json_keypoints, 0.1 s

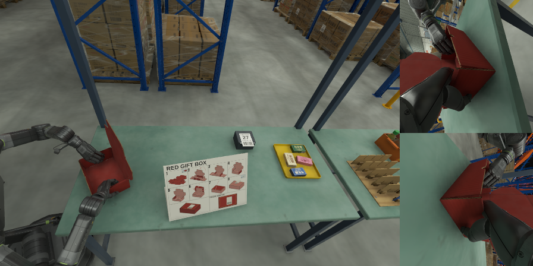R 533 -186 25, 61 6 -79, -4 100 4, 3, tips 15 38 124, 21 56 123, 4 56 125, -13 57 121, -27 58 108. L 517 63 31, 55 4 -83, -6 100 0, 10, tips 14 -37 122, 21 -62 125, 4 -62 124, -12 -62 121, -28 -62 109. Base. Camera 539 -802 1014, 45 54 -71, 82 -56 9
{"right": {"points": [458.8, -193.4, 119.7, 533.0, -198.1, 24.8, 532.1, -174.7, 25.8], "thumb": [15.0, 37.7, 123.8], "index": [20.9, 55.9, 123.5], "middle": [4.4, 56.2, 125.2], "ring": [-12.7, 56.9, 121.3], "little": [-26.8, 57.6, 108.3]}, "left": {"points": [450.6, 58.2, 131.0, 516.0, 77.5, 31.2, 517.9, 47.6, 31.1], "thumb": [14.2, -37.5, 122.1], "index": [20.6, -62.4, 124.7], "middle": [4.3, -62.3, 123.9], "ring": [-12.3, -61.5, 121.3], "little": [-27.9, -62.5, 109.3]}, "base": [0.0, 0.0, 0.000]}

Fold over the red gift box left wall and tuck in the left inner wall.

{"right": {"points": [457.8, -193.8, 115.8, 533.0, -194.9, 21.7, 532.0, -174.9, 22.8], "thumb": [18.1, 74.9, 102.8], "index": [20.6, 43.0, 118.1], "middle": [4.6, 44.0, 119.0], "ring": [-12.0, 51.2, 119.1], "little": [-25.5, 56.2, 108.0]}, "left": {"points": [453.2, 58.9, 133.1, 517.7, 72.0, 32.2, 518.7, 51.9, 32.3], "thumb": [20.7, -67.5, 107.0], "index": [19.7, -41.9, 116.1], "middle": [4.9, -53.8, 120.6], "ring": [-11.7, -57.2, 119.8], "little": [-27.8, -62.4, 109.4]}}
